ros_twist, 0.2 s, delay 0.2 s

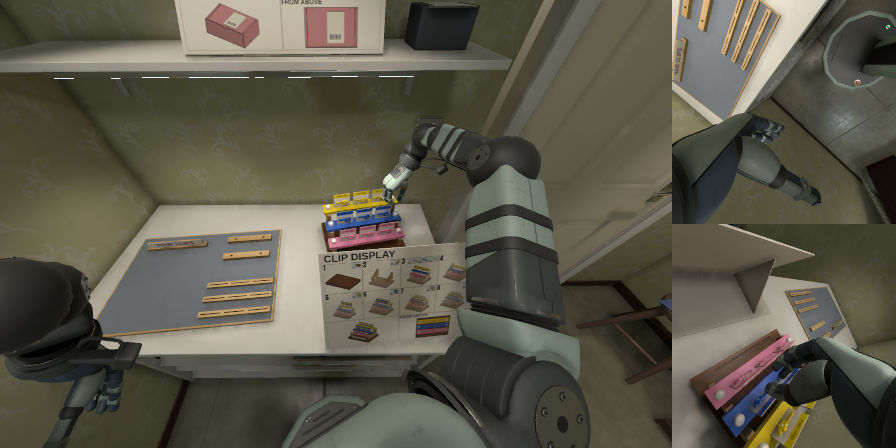R 532 -448 244, -1 -20 -98, 6 98 -20, 14, tips 12 25 105, 20 52 105, 5 52 105, -8 34 55. L 263 245 339, -70 45 -55, -62 -1 79, 81, tips 13 10 103, 18 -89 104, 3 -90 105, -11 -90 102. Base. Head -26 47. Camera 123 -41 719, 61 -29 -73, -43 -90 0

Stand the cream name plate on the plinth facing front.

right_twist: {linear: {x: 0.009, y: 0.009, z: -0.001}, angular: {x: 0.00, y: 0.00, z: 0.00}}
right_gripper: {position: 0.015}
right_thumb: {thumb_x: 0.000, thumb_y: 0.000, thumb_z: 0.000}
right_index: {index_x: 0.000, index_y: 0.000, index_z: 0.000}
right_middle: {middle_x: 0.000, middle_y: 0.000, middle_z: 0.000}
right_ring: {ring_x: 0.000, ring_y: 0.000, ring_z: 0.000}
left_twist: {linear: {x: 0.010, y: 0.010, z: -0.004}, angular: {x: 0.00, y: 0.00, z: 0.00}}
left_gripper: {position: 0.081}
left_thumb: {thumb_x: 0.000, thumb_y: 0.000, thumb_z: 0.000}
left_index: {index_x: 0.000, index_y: 0.000, index_z: 0.000}
left_middle: {middle_x: 0.000, middle_y: 0.000, middle_z: 0.000}
left_ring: {ring_x: 0.000, ring_y: 0.000, ring_z: 0.000}
cmd_vel: {linear: {x: 0.080, y: 0.113}, angular: {z: 0.50}}
head: {pan: 0.00, tilt: 0.00}
